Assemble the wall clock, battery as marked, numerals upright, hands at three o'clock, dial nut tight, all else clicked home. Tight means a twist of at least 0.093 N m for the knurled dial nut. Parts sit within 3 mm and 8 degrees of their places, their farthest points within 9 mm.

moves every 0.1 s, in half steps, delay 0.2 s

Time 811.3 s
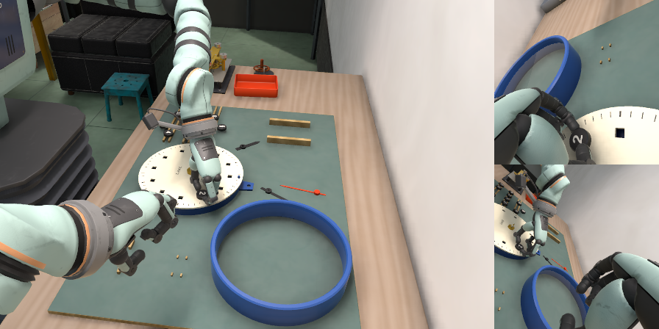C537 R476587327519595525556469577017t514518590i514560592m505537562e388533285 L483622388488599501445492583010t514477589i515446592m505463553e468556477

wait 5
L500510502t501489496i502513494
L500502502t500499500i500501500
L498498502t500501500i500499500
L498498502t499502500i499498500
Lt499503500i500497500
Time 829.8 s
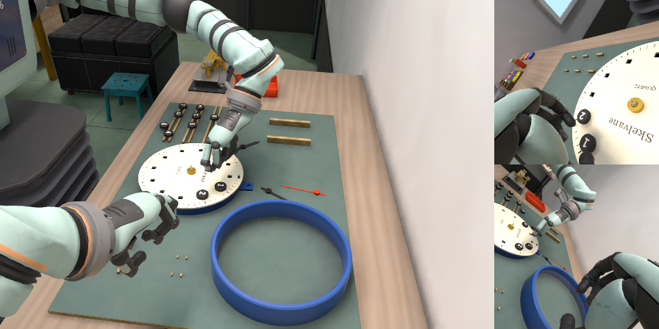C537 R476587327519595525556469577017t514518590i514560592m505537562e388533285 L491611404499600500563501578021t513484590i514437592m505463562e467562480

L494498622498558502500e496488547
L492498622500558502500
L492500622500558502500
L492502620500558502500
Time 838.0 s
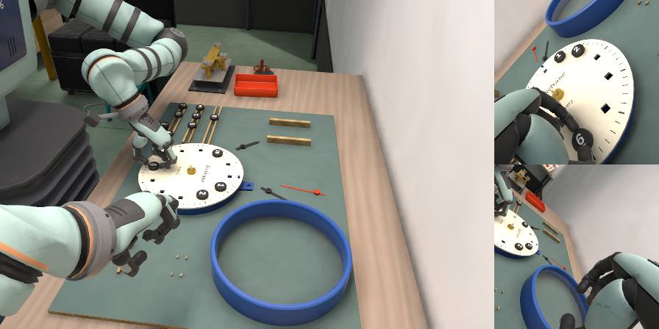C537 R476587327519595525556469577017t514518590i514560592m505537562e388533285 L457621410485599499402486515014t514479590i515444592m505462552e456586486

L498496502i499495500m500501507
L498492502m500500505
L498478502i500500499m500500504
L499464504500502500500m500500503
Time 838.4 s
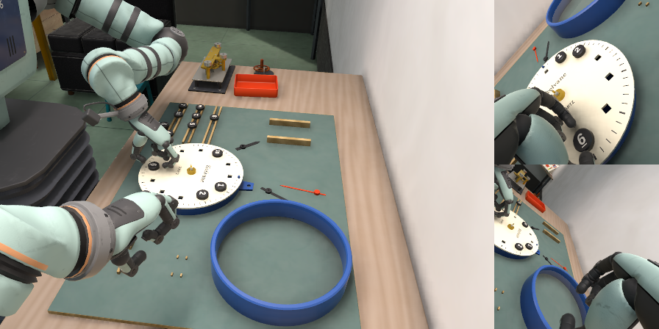C537 R476587327519595525556469577017t514518590i514560592m505537562e388533285 L457621410485599499402486515021t514484590i514437592m505464559e456586486

L498454514500516498500
L498454529499534496500
L499470549499558492500
L499490567499578490500e447526614
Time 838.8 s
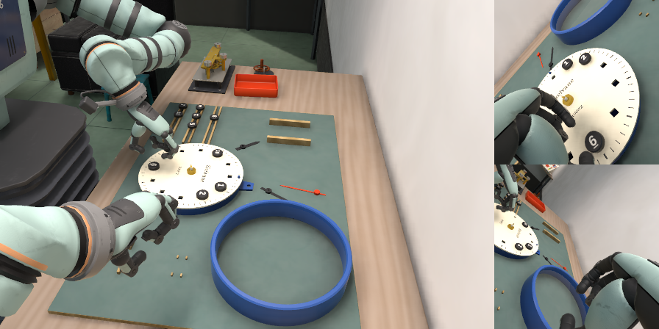C537 R476587327519595525556469577017t514518590i514560592m505537562e388533285 L457613411486599500404487524021t514484590i514437591m505464562e458581490

L500498575499588490500e433514628
L500498575497590490500
L500500573493590491500
L500500573491590491500
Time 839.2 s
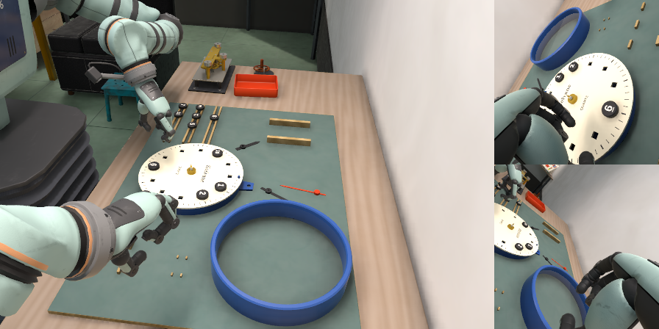C537 R476587327519595525556469577017t514518590i514560592m505537562e388533285 L457611426494600504433493573021t514484590i514437591m505464562e445582517

L502504572491586493500
L503512566491580495500e456472550
L502528546492556497500
L500544526496532499500
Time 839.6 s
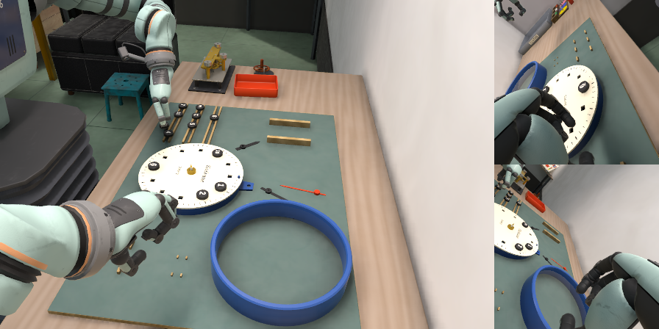C537 R476587327519595525556469577017t514518590i514560592m505537562e388533285 L458612441502600499492501600021t514484590i514437591m505464562e432574535

L497544510500514500500
L496534503500504500500
L498518500
hold
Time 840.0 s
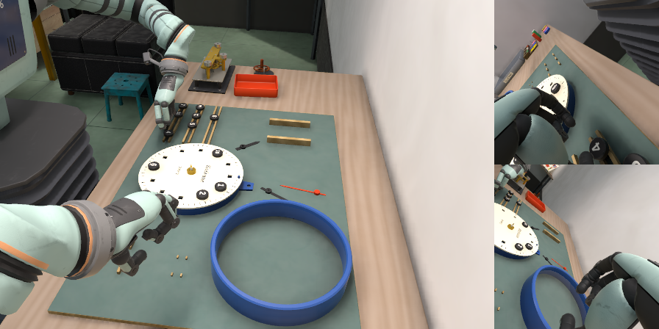C537 R476587327519595525556469577017t514518590i514560592m505537562e388533285 L458621446502600495513504599021t514484590i514437591m505464562e428578535

hold
hold
Le510486501
L498498500e521458507
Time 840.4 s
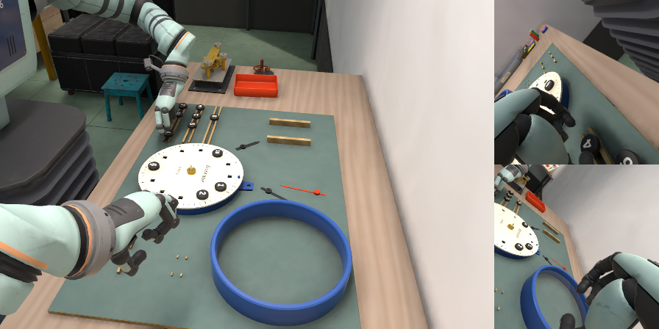C537 R476587327519595525556469577017t514518590i514560592m505537562e388533285 L458622446502600495514505599021t514484590i514437591m505464562e428578535

Le529440506
Le531436504
Le530438498
Le527442494
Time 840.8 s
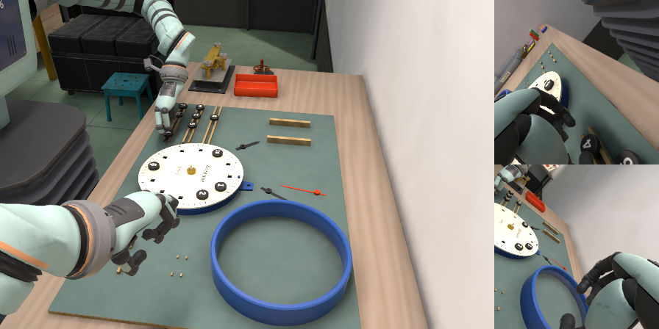C537 R476587327519595525556469577017t514518590i514560592m505537562e388533285 L458622446503600495514504599021t514484590i514437591m505464562e434567536

Le522452495
L498498502
hold
hold
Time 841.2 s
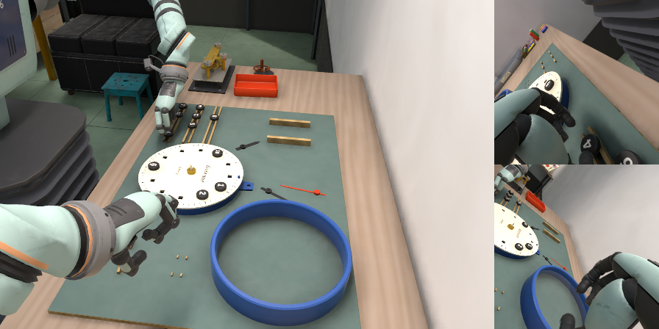C537 R476587327519595525556469577017t514518590i514560592m505537562e388533285 L458622446503600495514504599021t514484590i514437591m505464562e438557536

L500508500504500501500t500497500i500503500
L502516502508500503500t501495500i501505500
L500514502508500503500
L498510500i500505500
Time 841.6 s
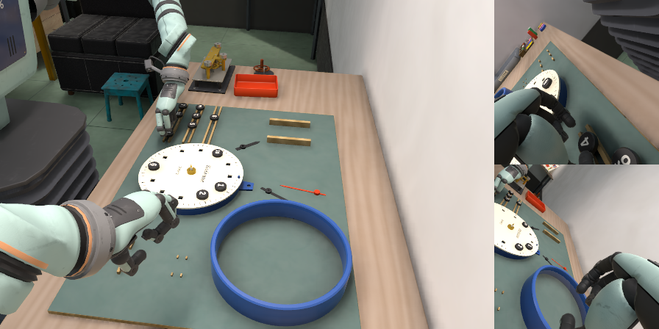C537 R476587327519595525556469577017t514518590i514560592m505537562e388533285 L459625447501600498514501599018t514482590i514440591m505464562e439558535

Lt500498500i500504500
Li500504500
Lt500498500i501505500
Lt500501500i500501500
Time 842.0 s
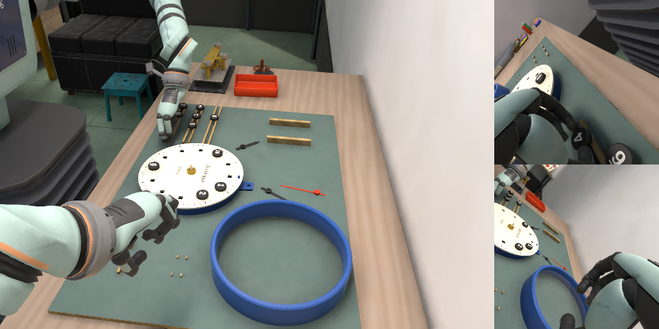C537 R476587327519595525556469577017t514518590i514560592m505537562e388533285 L459626446501600500513500599012t514479590i514444591m505464562e440559534

Lt500498499i500503499m500500499
L498496500t501493498i501506497m500500497
L498480500t501490497i502508496
L498460500m500500497
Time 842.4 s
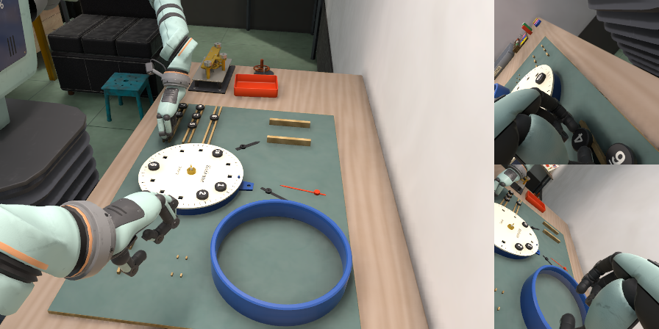C537 R476587327519595525556469577017t514518590i514560592m505537562e388533285 L459626446501600500513500599011t514478590i515446591m505464561e440559534

L499442494t501490496i502510496m500500497
L500436482498502500500
L503454449t501490496m500500497
L507476416
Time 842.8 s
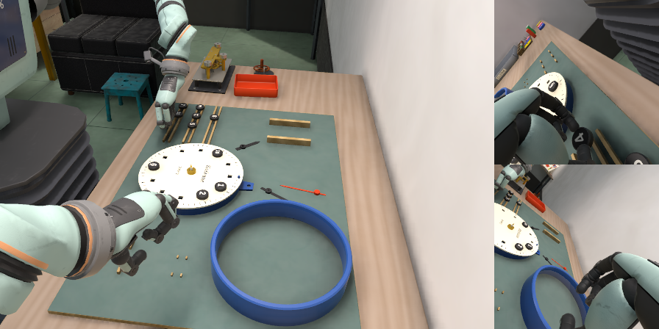C537 R476587327519595525556469577017t514518590i514560592m505537562e388533285 L459615445501600500514500599010t514477590i516446592m505464557e441553534

L510490398500502500500
L510496394m500500498
L507496392498502500500
L508496394
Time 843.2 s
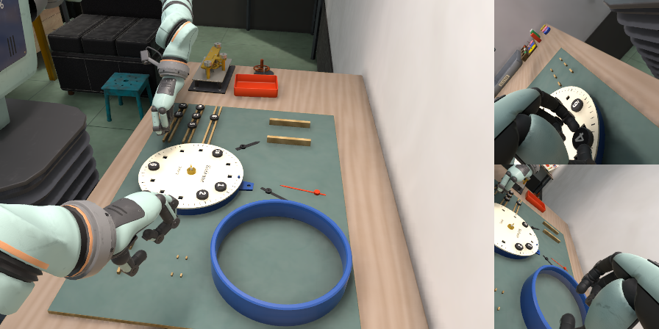C537 R476587327519595525556469577017t514518590i514560592m505537562e388533285 L461612424500600500515500599009t514477591i516446592m505464555e455558518

L508498396498502498500m500499499
L508500398
L508510410498502500500
L506522428
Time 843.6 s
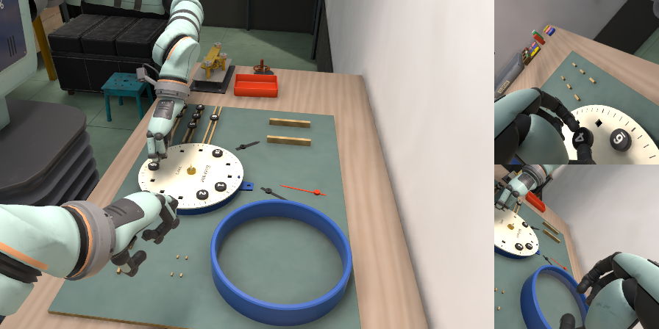C537 R476587327519595525556469577017t514518590i514560592m505537562e388533285 L463613400500600500517500599010t514477591i516446592m505463554e464562495

L503532461
L499532490
L498520502
L499504504498500498500
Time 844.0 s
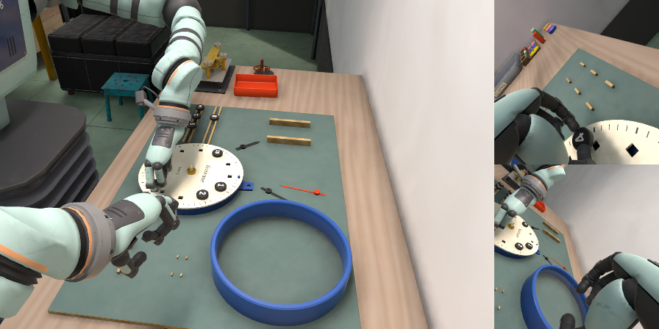C537 R476587327519595525556469577017t514518590i514560592m505537562e388533285 L464619390499600500518501598010t514477591i516446592m505463553e465567485

L498498502
hold
hold
hold
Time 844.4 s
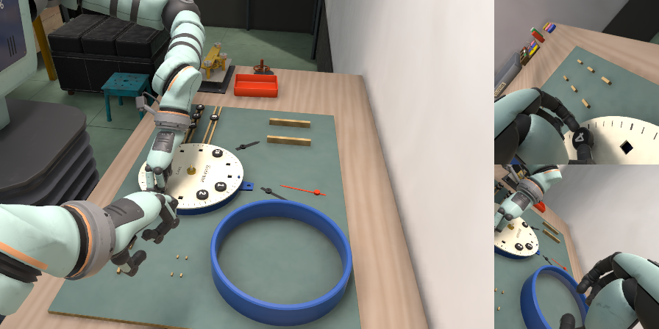C537 R476587327519595525556469577017t514518590i514560592m505537562e388533285 L464620390500600499518501598010t514477591i516446592m505463553e464568485

L499498504506496503500
L501500504511492507500
L500498502509494505500
hold
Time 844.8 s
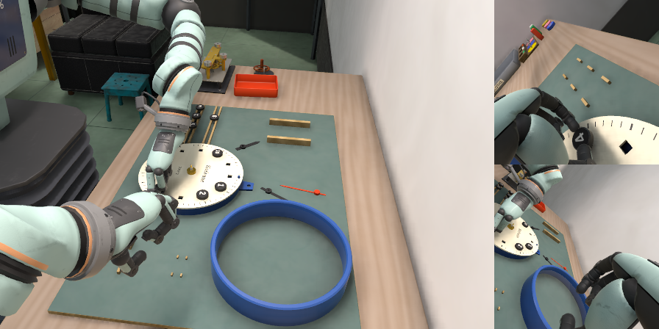C537 R476587327519595525556469577017t514518590i514560592m505537562e388533285 L464620390497600503515498599010t514477591i516446592m505463553e465567484

L498500502
L498504502
L496506503498506500500
L496504503498508500500
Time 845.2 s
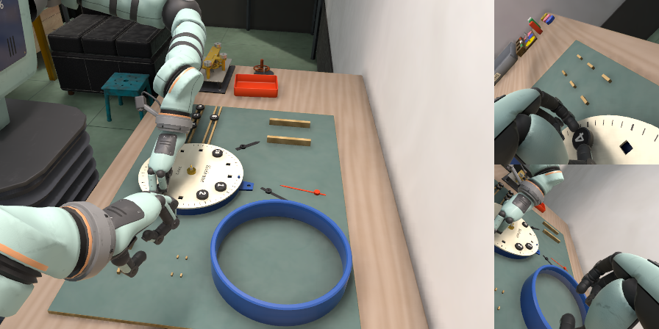C537 R476587327519595525556469577017t514518590i514560592m505537562e388533285 L464621390496600505514496599010t514477591i516446592m505463553e465566483

L498502500500506500500
hold
L498502502
hold
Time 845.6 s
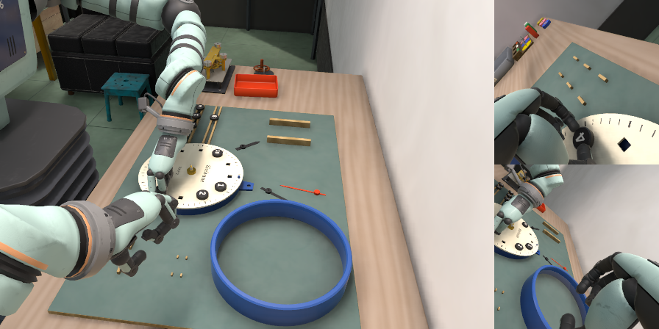C537 R476587327519595525556469577017t514518590i514560592m505537562e388533285 L464621390496600504518496598010t514477590i515446592m505463553e465567483

Lt502488495i501513493
L498508502500506498500t503481491i503518489
L498512502500512498500t503479489i504520487
L498516502500510500500
L496516503m500499499
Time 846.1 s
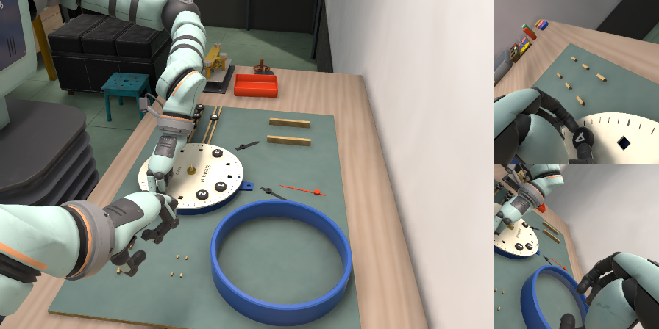C537 R476587327519595525556469577017t514518590i514560592m505537562e388533285 L464622390497600504523496597010t516477590i515446592m505463553e465568482

L496518503t501479490
hold
hold
L496520503
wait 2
L496508503t500489496i502512495
L496498503t500500501i500501500
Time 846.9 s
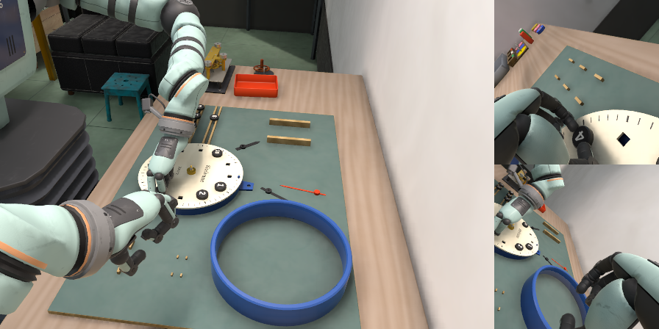C537 R476587327519595525556469577017t514518590i514560592m505537562e388533285 L464622390497600504524497597010t516477589i515446591m505462553e465568482

L496496503t500501500i500499500
Lt500502500i500498500
L496496503t500503500i500498500
L496494503t500504500i500497500
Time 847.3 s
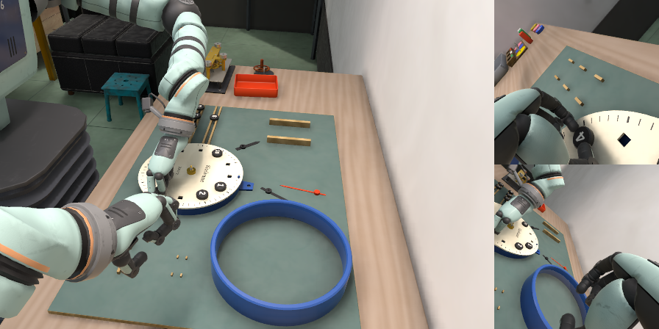C537 R476587327519595525556469577017t514518590i514560592m505537562e388533285 L464622390497600505524496597012t516477590i515445592m505462553e465568482

L498494502t499506500i499493499m500501504
Lt498504501i499494500m500500505
L500494502t498503501m500500505
L498492502m500500505
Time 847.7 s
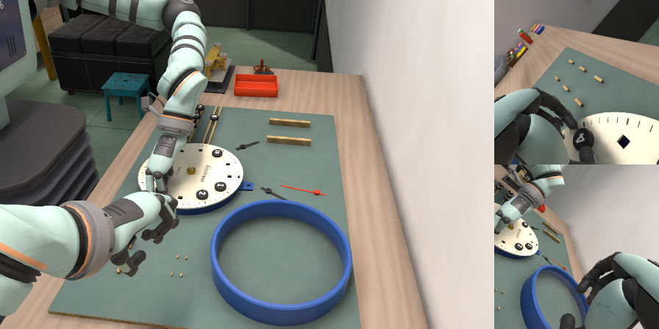C537 R476587327519595525556469577017t514518590i514560592m505537562e388533285 L464621390497600505524496597020t515483590i514439591m505462555e465567482

L496478503m500501504
L499462504500502500500m500501504
L501454520500508500500
L502454542498516500500
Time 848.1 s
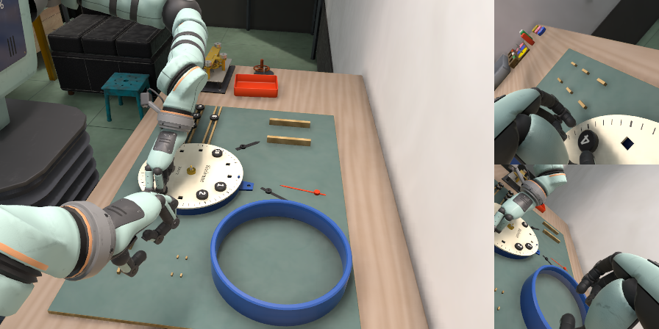C537 R476587327519595525556469577017t514518590i514560592m505537562e388533285 L464617391497600505525496597021t514484591i514437592m505463561e466564483

L504470574498528500500
L508488600498540500500
L509498612496544501500
L509500612496546501500
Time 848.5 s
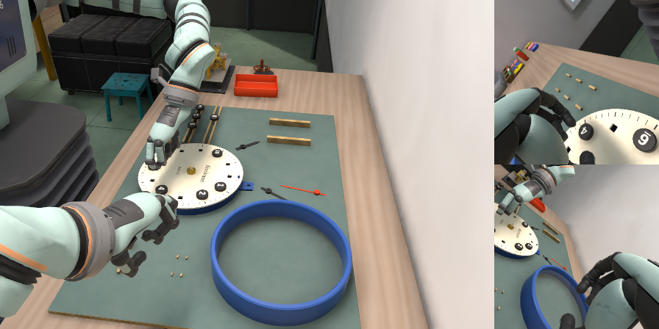C537 R476587327519595525556469577017t514518590i514560592m505537562e388533285 L466611405498600503544498590021t514484591i514437592m505463562e464562495

L511500612498546500500
L511500612498546502500
L509498612498546502500
L509500612498546502500
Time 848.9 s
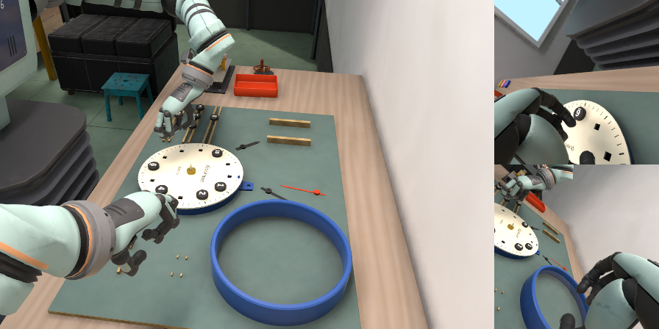C537 R476587327519595525556469577017t514518590i514560592m505537562e388533285 L468611429499600500571500570021t514484591i514437592m505463562e459561510

L509506608500544502500
L509512598500538500500
L507528568500526500500
L503546536500514502500
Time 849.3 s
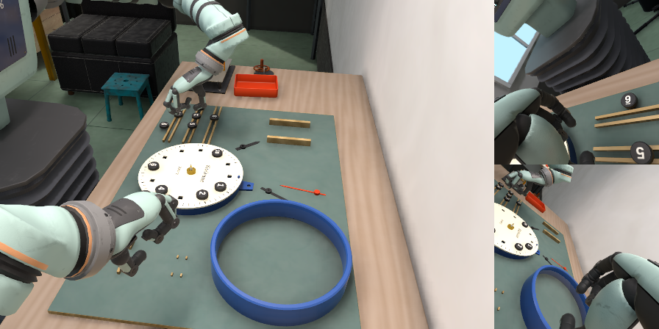C537 R476587327519595525556469577017t514518590i514560592m505537562e388533285 L471612452499600499590502544021t514484591i514437592m505463562e453559519

L500548514
L499538504502502500500
L496520501
hold
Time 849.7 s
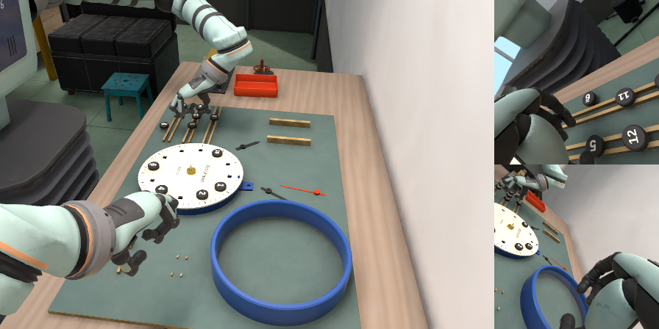C537 R476587327519595525556469577017t514518590i514560592m505537562e388533285 L471622457497600499592503538021t514484591i514437592m505463562e452564519

hold
hold
L502506502500502498500t500497500i500503500
L502514500501504496500t500495500i500505500
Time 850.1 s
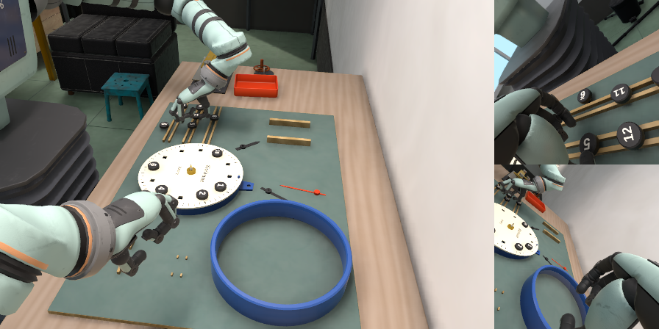C537 R476587327519595525556469577017t514518590i514560592m505537562e388533285 L471623456498600499592502538021t514484591i514437592m505463562e452564519

L500514500501502496500t500495500i500505500
L498508500i501505500
L498504502t500498500i501505500
Li501505500
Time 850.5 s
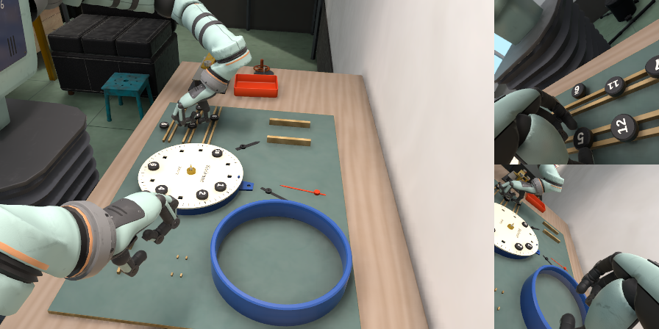C537 R476587327519595525556469577017t514518590i514560592m505537562e388533285 L472626456500600500593500537014t514479591i514443592m505463562e452566518

Lt500498500i500500499
Lt501497500i500499500
Lt501496500
L498494500t500500499i500503499
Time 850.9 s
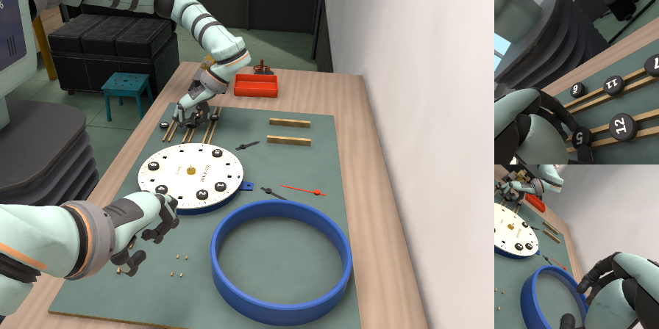C537 R476587327519595525556469577017t514518590i514560592m505537562e388533285 L472626456500600500593500537011t514477591i515444592m505463562e452566518

L498478500t500497498i501508497m500500498
L498458500t500493496i502511495m500500497
L495442495t501491497i502510496
L493436479t501490496m500500497
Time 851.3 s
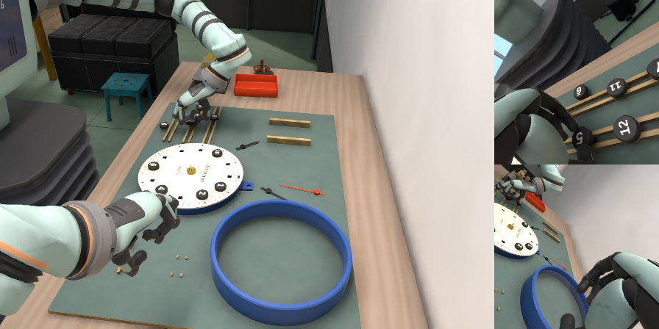C537 R476587327519595525556469577017t514518590i514560592m505537562e388533285 L472622456500600500593500537010t514477590i515446591m505463560e452563519

L484454446i501510496
L478478414498502502500t501489496m500500497
L474492397t501490496
L473496393500502500500
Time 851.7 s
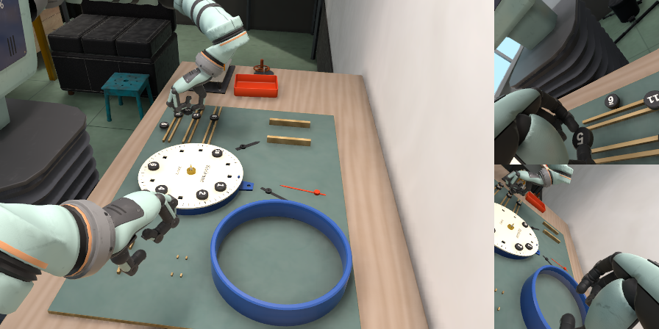C537 R476587327519595525556469577017t514518590i514560592m505537562e388533285 L469612445500600500593500536010t514477591i515446592m505463557e457560513

L473496395m500500498
L472498395498502500500e526508412
L471498393
L474500397498502500500m500499498
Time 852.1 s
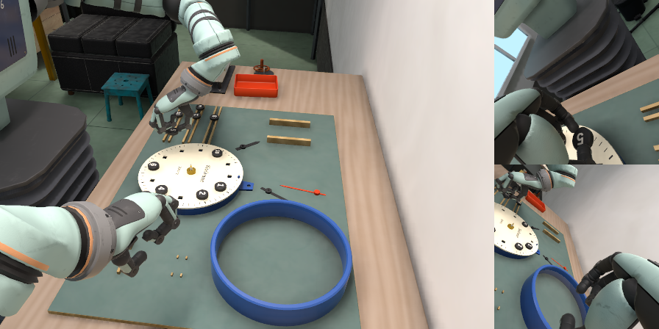C537 R476587327519595525556469577017t514518590i514560592m505537562e388533285 L463612421499600500594501534010t514477591i515446592m505463555e464563494

L477510408
L480520426
L488530459
L496532488
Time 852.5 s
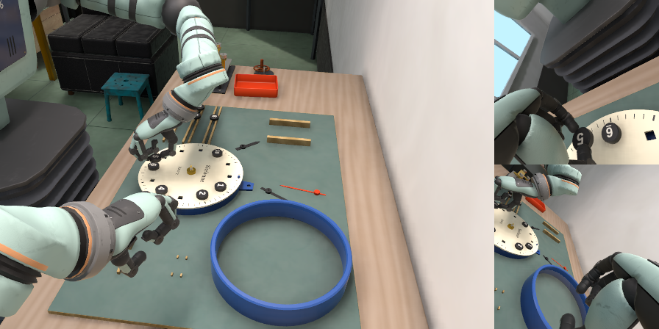C537 R476587327519595525556469577017t514518590i514560592m505537562e388533285 L458615400498600500594501533010t514477591i515446592m505462553e466566475

L498520502
hold
L498498502
hold
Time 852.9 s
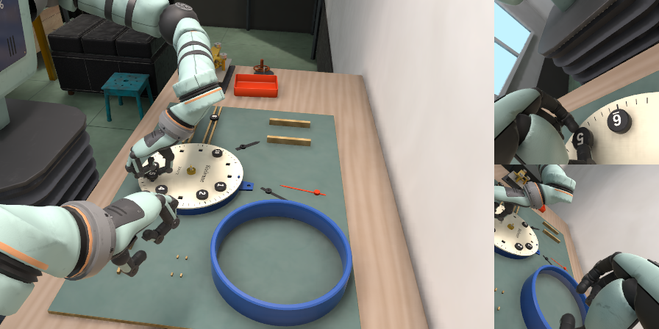C537 R476587327519595525556469577017t514518590i514560592m505537562e388533285 L458620398499600500594501533010t514477591i515446592m505462553e465569474

hold
L496500501502502498500
L496500501505502493500
L496500501
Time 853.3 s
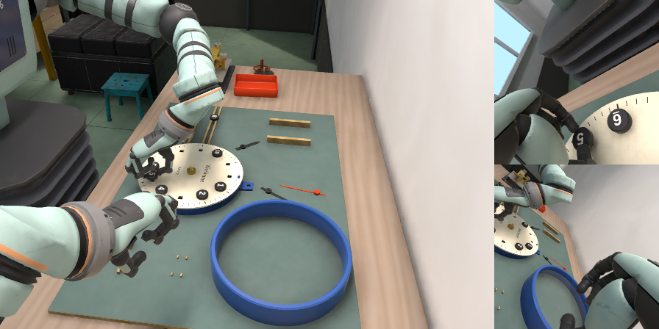C537 R476587327519595525556469577017t514518590i514560592m505537562e388533285 L458620398499600500594501533010t514477591i515446592m505462553e465569473

hold
L498500502
L498504502
L498506502
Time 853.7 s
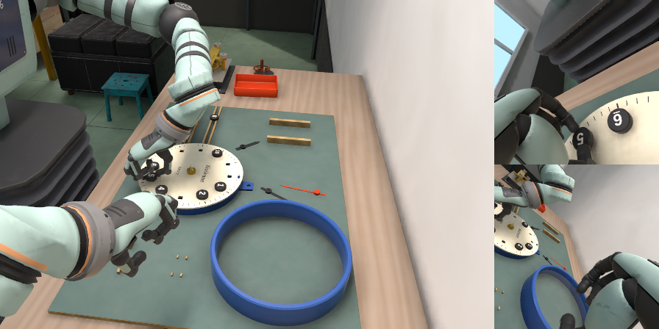C537 R476587327519595525556469577017t514518590i514560592m505537562e388533285 L457620398502600502595498533010t514477591i515446592m505462553e465568472

L498504502
hold
hold
L498504502t501484492i503515492
L498510502500498500500t502479489i504519488
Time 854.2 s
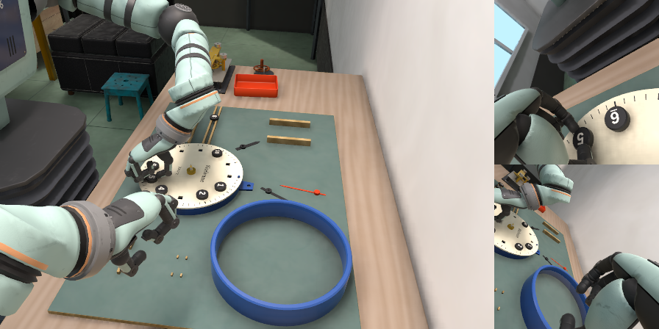C537 R476587327519595525556469577017t514518590i514560592m505537562e388533285 L457621398502600502595498533010t515477591i515446592m505462553e464569472

L498514502t502478488
L498514502i504520488
L498516502i504521487
L498518502
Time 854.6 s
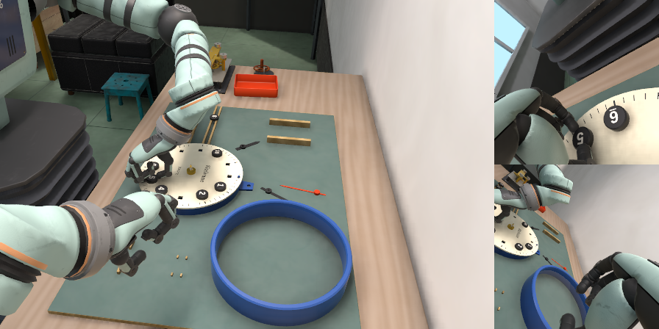C537 R476587327519595525556469577017t514518590i514560592m505537562e388533285 L457622398502600502594498533010t515477590i515446591m505462553e464569472

hold
L498518502
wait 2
L498510502t501488495i502511495
L498502502t501500500i500501500
L498500502t500501500i500499500
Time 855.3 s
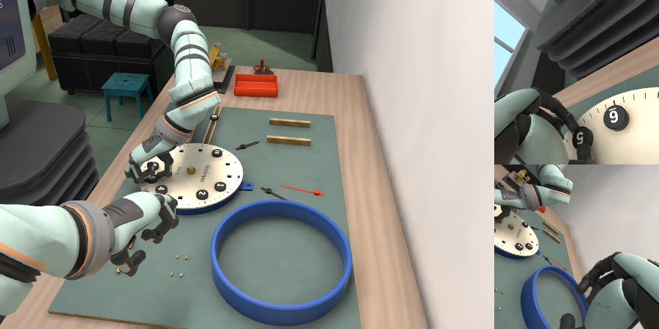C537 R476587327519595525556469577017t514518590i514560592m505537562e388533285 L457622398502600502594498533010t515477590i515446591m505462553e464570472

L498498502t499502500i499498500
Lt499503500i500498500
L496496503t499504501i500497500
Lt499507501i499493500m500501503
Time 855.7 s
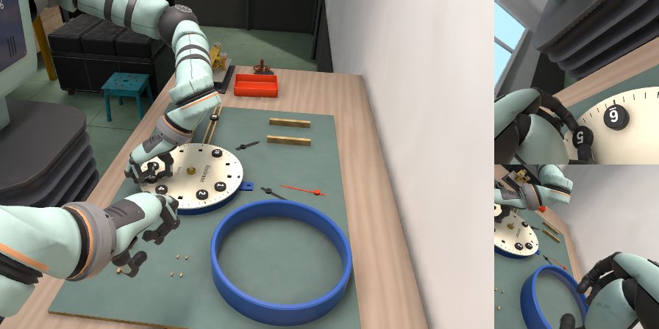C537 R476587327519595525556469577017t514518590i514560592m505537562e388533285 L458622398502600502594498533013t515479590i515444591m505462553e464569472

L498494502t499505500m500500505
Lm500500505
L498492502t500500499m500500505
L498478502m500501504
